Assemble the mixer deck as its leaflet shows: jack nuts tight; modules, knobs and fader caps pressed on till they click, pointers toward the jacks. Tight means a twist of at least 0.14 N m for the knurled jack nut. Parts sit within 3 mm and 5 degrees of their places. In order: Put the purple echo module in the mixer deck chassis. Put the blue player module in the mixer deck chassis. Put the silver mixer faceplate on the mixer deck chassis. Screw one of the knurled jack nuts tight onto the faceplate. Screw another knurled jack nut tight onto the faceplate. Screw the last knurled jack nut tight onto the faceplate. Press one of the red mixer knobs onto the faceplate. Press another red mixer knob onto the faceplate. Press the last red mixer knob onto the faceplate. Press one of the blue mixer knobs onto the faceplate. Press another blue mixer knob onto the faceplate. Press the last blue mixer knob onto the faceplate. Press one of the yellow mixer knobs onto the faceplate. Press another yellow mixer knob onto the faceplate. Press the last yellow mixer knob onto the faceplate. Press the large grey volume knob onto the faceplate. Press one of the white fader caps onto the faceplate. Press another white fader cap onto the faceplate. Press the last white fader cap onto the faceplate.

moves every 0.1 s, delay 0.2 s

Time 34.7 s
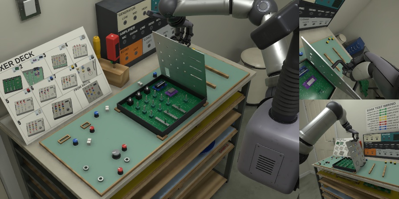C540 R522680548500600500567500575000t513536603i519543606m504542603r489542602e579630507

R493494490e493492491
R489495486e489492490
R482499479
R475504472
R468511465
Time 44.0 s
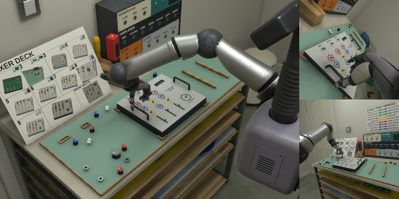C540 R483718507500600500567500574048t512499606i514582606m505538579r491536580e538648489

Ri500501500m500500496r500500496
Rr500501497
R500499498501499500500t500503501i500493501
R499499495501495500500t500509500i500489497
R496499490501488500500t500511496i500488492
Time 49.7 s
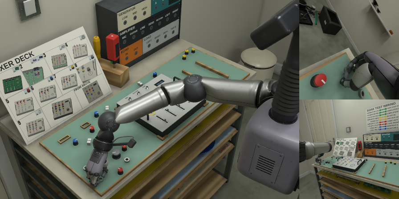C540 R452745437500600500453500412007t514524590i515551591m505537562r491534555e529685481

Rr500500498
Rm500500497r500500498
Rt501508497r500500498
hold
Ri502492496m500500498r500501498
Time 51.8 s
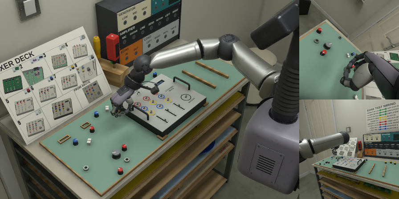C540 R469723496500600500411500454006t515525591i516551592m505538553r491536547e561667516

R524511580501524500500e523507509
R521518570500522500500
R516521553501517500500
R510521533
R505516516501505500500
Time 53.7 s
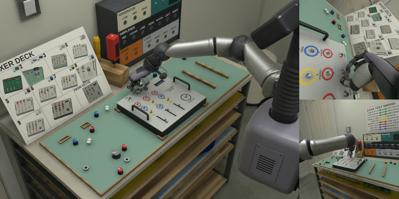C540 R481733539500600500400500496006t515525591i516551592m505538553r491536547e574672521

R500505500
R500504499t502507497
R500504499
hold
hold
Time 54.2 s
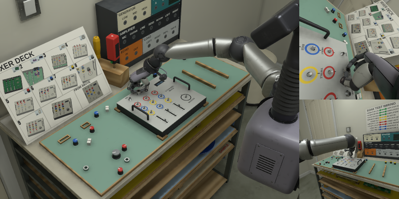C540 R481735539501600500400501496007t515525591i516551592m505538553r491536547e573673521

hold
hold
R500500499500514500500e500485499
R500501498500529500500e496465495
R501501498500541500500e484448488
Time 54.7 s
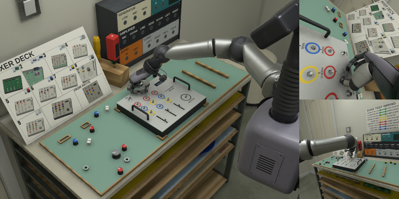C540 R481736539501600500400501497007t516525591i516550592m505538553r491536547e573673521

R502501498500544500500
R502501499500545500500
R502500499501545500500
R502500499501551500500
R502500499501559500500
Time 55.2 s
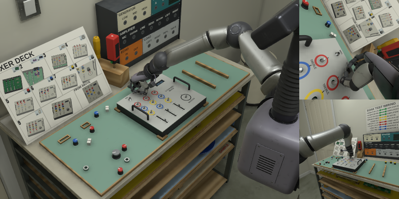C540 R481736539501600500410501544007t515525591i516551591m505538553r491536547e567656517

R502500499501565500500e461499475
R502500498502567500500
R502500497502552500500
R501500497501532500500
hold
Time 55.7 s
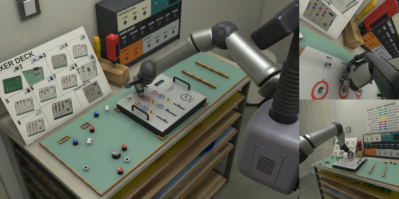C540 R482736539500600499477501597007t516525591i516550591m505538553r491536547e553651507

hold
hold
hold
R494500489t500505499i500495498
R490500482t500501500i500499500
R494500484t500498500i500501500
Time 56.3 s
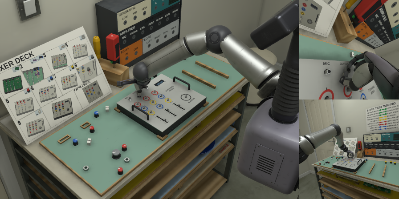C540 R482736539500600500496500600007t516525590i516551592m505538553r491536547e548653503

R502500489t500495500i501499499
R512500493t500494500i501498498
R519499495t499493501i499503498m500500501r500500501e512491507
R520500502t499496500i499502498m500499505r500499504e512495509
R516500510i498498497m500500505r500499504
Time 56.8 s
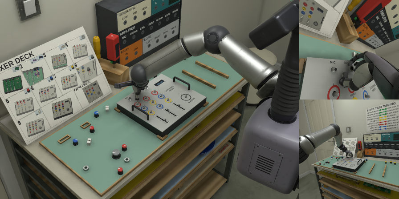C540 R481736536500600500496500600013t516522590i517559593m505538553r491536547e547652502

R505498519t499500500i498497498m500500505r500499505
R496499523i498499500m500500505r500499504
R490500515r500499504
R486499504i500500501
R483498499r500500501
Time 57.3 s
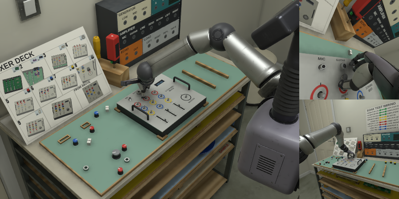C540 R486736540500600500496500600018t514518591i514560591m505537560r492534553e550652505

R481498500
R482499495t504502499
R487500488
R495500479t503504498
R503498475t500501500
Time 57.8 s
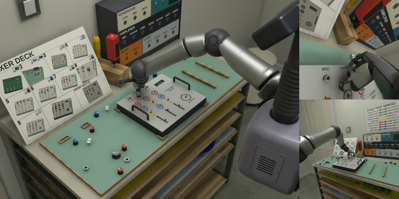C540 R480736541500600500496500600020t513516592i514561592m505537562r492534555e546656503

R510497483e506489501
R515498494e510491506
R518499499
R521500499
R520500503i499497499
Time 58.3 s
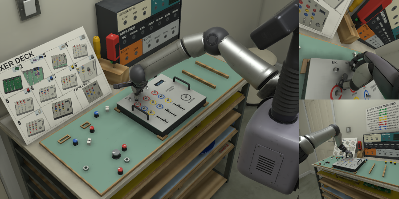C540 R479736535500600500496500600017t514519591i515561592m505537562r492534555e546653502

R513499511i499495499
R504499520i500496499
R497499523i500499500
R491500514i500501500
R486499503
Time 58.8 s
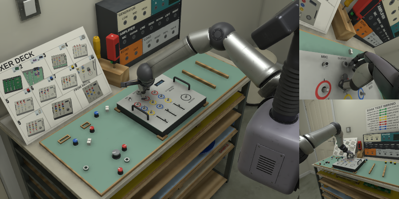C540 R486736537500600500496500600017t514519591i514560591m505537562r492534555e550651504

R482499499
R479499500
R480499495t506500499
R485500488t508502498
R495500480t505502498e496496495
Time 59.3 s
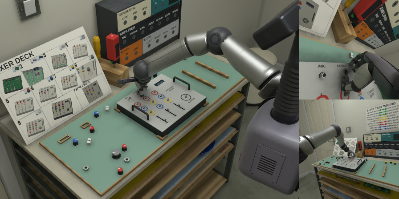C540 R482736541500600500496500600019t508517592i514560591m505537562r492534555e547655503

R504499476t501501499e501491497
R510498483t499500500e506491502
R515498494
R517499498
R521499498
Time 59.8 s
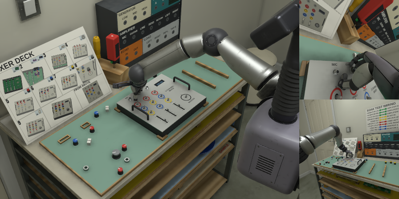C540 R479736535500600500496500600017t515519590i514560591m505537562r492534555e545654501

R520499502i499497500
R513499511i499495499
R503499520i500496499
R496500523i500499500
R491500515i500501500
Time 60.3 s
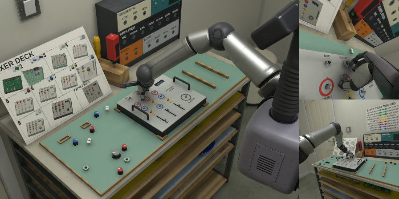C540 R486736536500600500496500600018t514518590i514560592m505537562r492534555e550650504

R487500503
R483498500
R480499501
R481499496
R486500490t505503499
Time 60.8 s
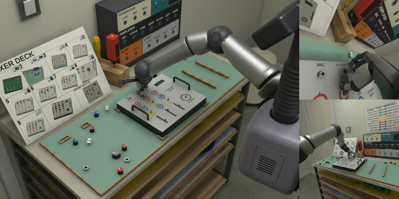C540 R483736541501600500496500600019t510517591i514560591m505537562r492534555e548654504

R493500488t503503499
Rt501501500
Rt499500500
hold
R500499498
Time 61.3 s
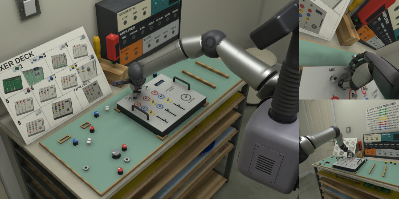C540 R478736539500600500496500600017t515519590i514560591m505537562r492534555e544656501

hold
R501499494
R504499486e503495501
R508499485
R513499492
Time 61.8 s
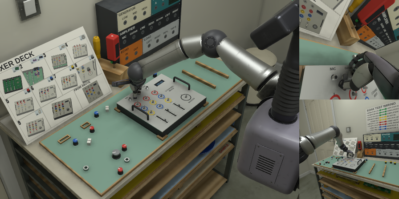C540 R478736538500600500496500600017t514519590i514560591m505537562r492534555e544655501

R517499498
R520499498
R521499500
R517499507i499496499
R508499516i500495499
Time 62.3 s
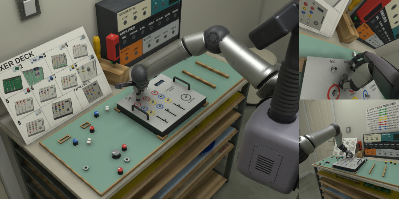C540 R482736535500600500496500600019t514519590i514564592m505537562r492534555e547652502

R500499523i500498500
R493500519
R488499508i500501500
R484499500i500501500
R481498500
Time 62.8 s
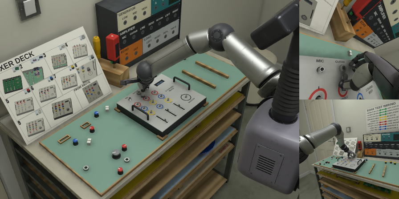C540 R485736541500600500496500600017t514519590i514559591m505537562r492534555e550652504

R480499498t505500500
R482499491t508501499
R490500484t508503498
R499500476t503502499e498494496
R507498479t499501500
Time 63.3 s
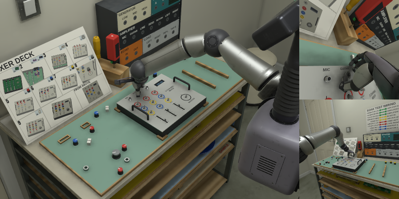C540 R479736541500600500496500600019t513517591i514560591m505537562r492534555e545656502

R513498489t498500500
R516499497
R520500498
R521500500
R517499507i499496499
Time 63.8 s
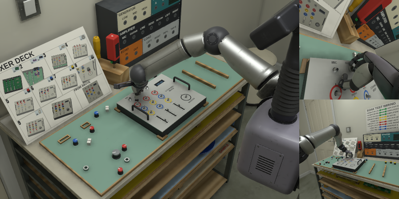C540 R480736535500600500496500600018t515519590i515562592m505537562r492534555e546652502

R508499516i499495499
R500499523i500498500
R493500519
R488499508i500501500
R484499500
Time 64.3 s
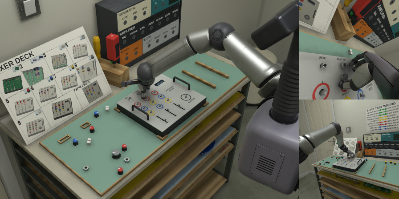C540 R486736539500600500496500600017t514519590i514559591m505537562r492534555e550651504

R481498500
R480499498
R482499492t508501499
R490501484t507503498e494501495
R499500476t503502499
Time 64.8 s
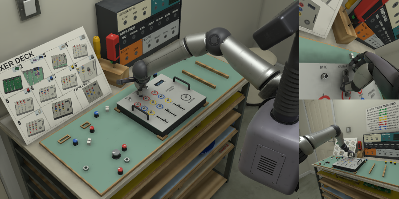C540 R481736541500600500496500600020t510516592i514560591m505537562r492534555e546655503

R507498478t499500500
R513497489
R516499497
R520500498
R522500500i499498500
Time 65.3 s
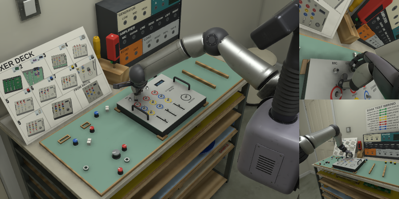C540 R479736535500600500496500600018t515519590i514561592m505537562r492534555e545653501

R517499507i499496500
R508499516i499495499
R500499523i500498499
R493500519i500500499
R488499508i500501500
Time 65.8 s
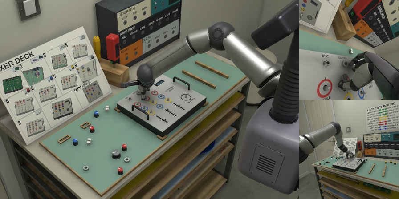C540 R486736537500600500496500600018t514518590i514560592m505537562r492534555e549650504

R484499500
R481498500
R480499498
R483500492t507502499e490508494
R489501489t506503499e493504495
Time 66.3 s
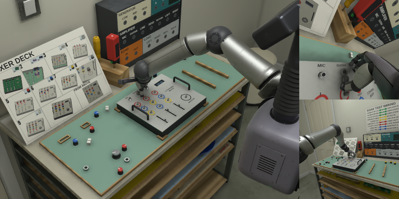C540 R482736541500600500496500600019t509517591i514560591m505537562r492534555e547654503

R495500489t502502499e497501497
Rt499501500
Rt498500500
hold
hold
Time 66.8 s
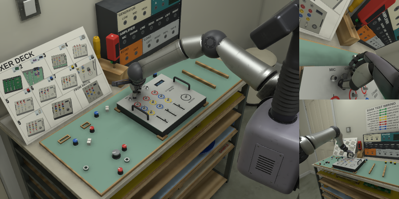C540 R478736539500600500496500600017t515519590i514560591m505537562r492534555e544656501

R503499490
R507499484
R511499486
R515499495
R518499499
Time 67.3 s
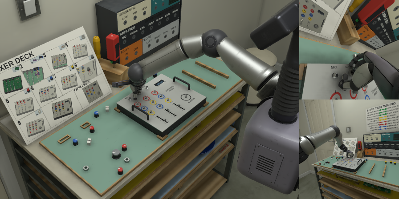C540 R478736536500600500496500600017t514519590i514560591m505537562r492534555e545654501

R522499499
R520499503i499497500
R513499511
R503499520i500497499
R497500523i500499500
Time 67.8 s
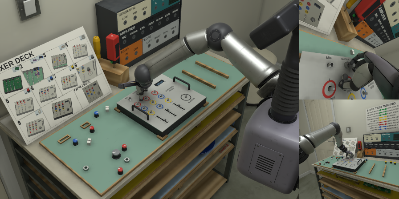C540 R484736535500600500496500600019t514519590i514564592m505537562r492534555e548650502

R491500514e496513503
R486499503i500501500
R483498499
R480499500
R480499494t507500500
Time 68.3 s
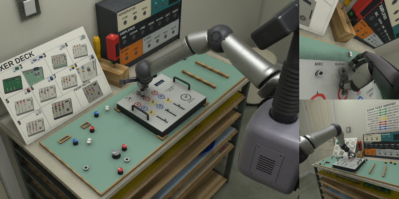C540 R484736542501600500496500600017t511518590i514560592m505537562r492534555e549653504

R483499485t510501500
R489500479t512502499
R500501477t507502499
R510499484t501500500
R516498493t498500500
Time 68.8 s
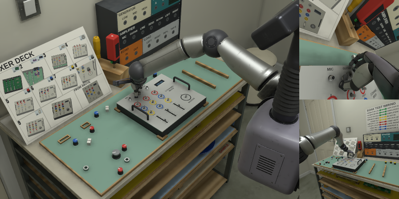C540 R478736538500600500496500600018t514518591i514561591m505537562r492534555e545655501

R518498498
R520500498i499498500e513491508
R520500503i499496500
R516499511i499495499
R505498520i500495499
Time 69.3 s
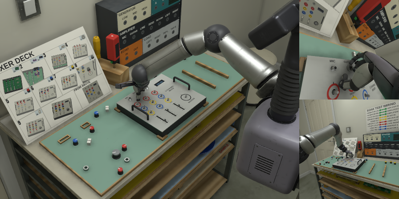C540 R482736535500600500495500600019t514519590i515564592m505537562r492534555e547650502

R496500523i500499500
R490500514i500501500
R486499503
R483498499
R480499500
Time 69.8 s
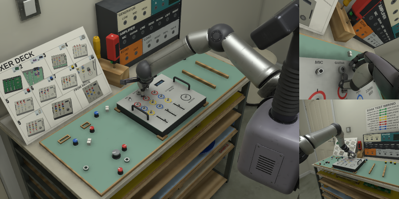C540 R485736542500600500496500600017t513518590i514559592m505537562r492534555e549652504

R481499495t506501500
R483500486t510501499
R489500478
R499501476t508502499
R510498484t501500500e506489501
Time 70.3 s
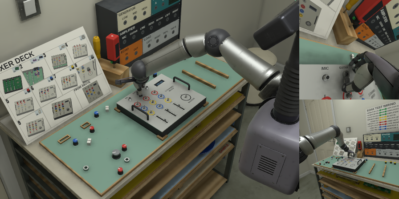C540 R481736541500600500496500600019t505517591i514560591m505537562r492534555e545655502

R516498494t498500500e510491506
R519499498
R522500499
R523499505
R522499514
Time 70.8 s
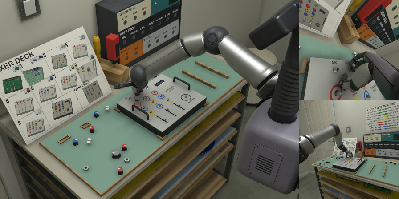C540 R480736535499600500495500600018t514519590i516561592m505537562r492534555e546652502

R518500523i496496499
R511500526i495496499
R492499515i499499499
R483501504i500501500
R480500499i500501500
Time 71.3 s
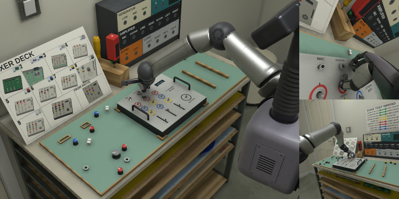C540 R487735540500600500496500600017t514519590i514560591m505537562r492534555e550651504

R481499500501499500500
R489499495500491501500t508500501
R497499488500484501500e511489505
R501500486500485501500t514500500e514486506
Rt513501499
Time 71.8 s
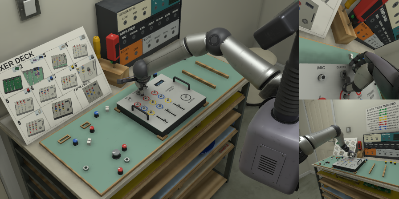C540 R482736542501600500494500600018t504518590i514560591m505537562r492534555e547655503

Rt504501499
Rt498500500
hold
Rt497500500
hold
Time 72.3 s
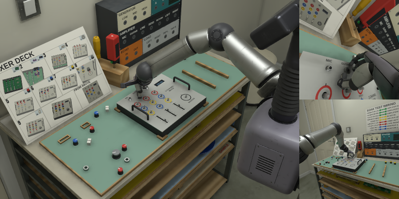C540 R482736539500600500481500598017t517519590i514560591m505537562r492534555e550651504

Rt499500500
R501499499
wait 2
R501500499500483500500
R500500499500469500500
R501500499500470500500
R500499499500481500500
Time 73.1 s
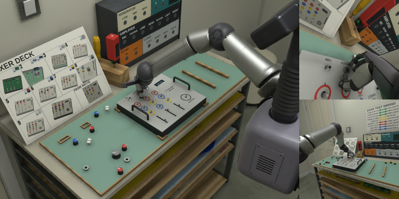C540 R482736539500600500478500598017t514519590i514560591m505537562r492534555e550651505

hold
hold
hold
hold
Rt500505500i500495500
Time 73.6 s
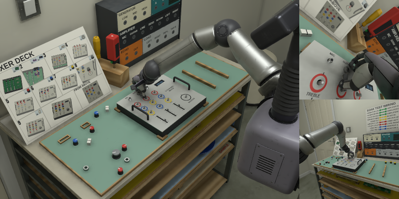C540 R482736539501600500452500588017t514519590i514560591m505537562r492534555e555649507

hold
Ri501495500
Ri501495500
Ri501495500
Rt500496500i500495500
Ri500495500
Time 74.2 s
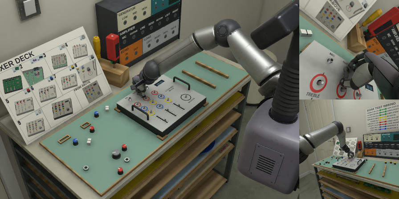C540 R482736539500600500453500588010t514523590i515555591m505537562r492534555e555649507

Rt501508497i501492496m500500499r500500499
R500499498t502519492i503485490m500500497r500500498
Rt503525487i505480484r500500497
Rm500500497
Rt503524486i505478483m500500497r500500498
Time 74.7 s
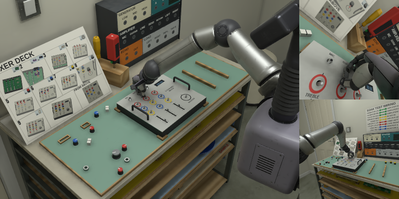C540 R482736539500600500453500588007t514524590i515550591m505537561r492534554e555649507

R500499498500506500500r500500498
R500499498500517500500m500500497r500500498e491504495
R500500498500528500500i506477481r500500498
R500500498501535500500
R501500498501536500500m500500498r500501498
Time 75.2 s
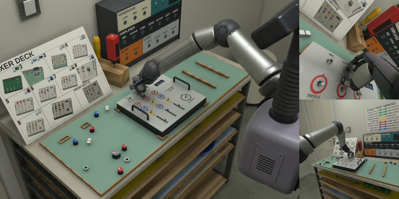C540 R482736539500600500458500591006t513526591i515551593m505537556r492534551e554650507

R501500498501536500500
R502500498500529500500
R502500498500519500500t509523485i505478482m500501499r500501499
hold
hold
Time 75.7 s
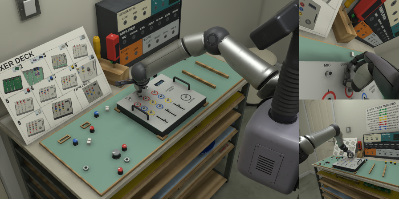C540 R482736539500600500504500600005t508526591i516551593m505537553r491535548e545654501

Rt512523484r500501499
hold
R502499498t510518489i503482487
R502495498t503507497i501493496
R502488498t500499500i500501500r500499501e504496503
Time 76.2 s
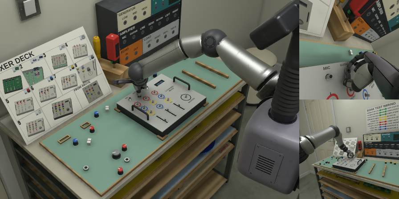C540 R482736539500600500511500599006t508526591i516551593m505538553r491536547e544655500

R502477499t499497500i499502500
R501466499t499496500i499503500
R500461499t500493500i499508500m500499502r500499502
R500462499t503494500i499508499m500500505r500499504
R500467499t505496500m500500505r500499505
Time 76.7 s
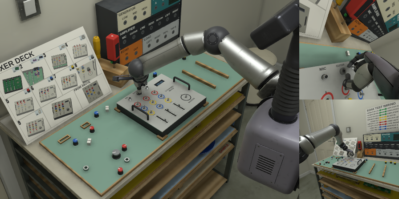C540 R482731539500600500511500599009t507524591i515553593m505538553r491535548e546652501

R500474499t505499500i499502499m500500505r500499505
R500484499m500499504
Rm500499504r500500502
Rt501500500
Rr500500501
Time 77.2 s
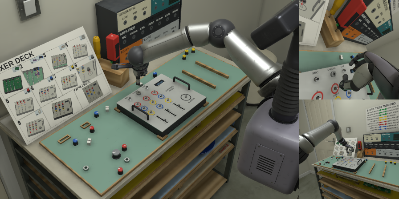C540 R482719539500600500512500599017t513519590i514560592m505537560r492534554e548646500

hold
hold
B504499500
B516497500
B528495500
B533494500
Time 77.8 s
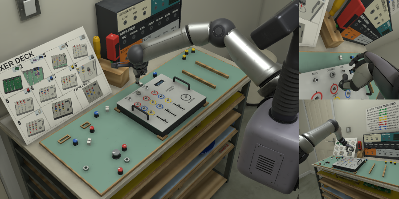C540 R482718539500600500512500599017t514519590i514560591m505536562r492534555e548645500

B525495500
hold
hold
hold
hold
